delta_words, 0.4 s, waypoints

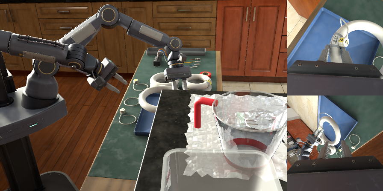R -123 580 1119, 58 73 36, -70 68 -24, 34. L 122 715 1266, 10 80 -59, -97 -5 -22, 33. Camera 824, -3 49 87, 100 6 0

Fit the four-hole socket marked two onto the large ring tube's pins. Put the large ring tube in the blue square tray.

R right 0 L right 39 down 58 away 17 tipnear 3 cw 3 tipright 1 close 33
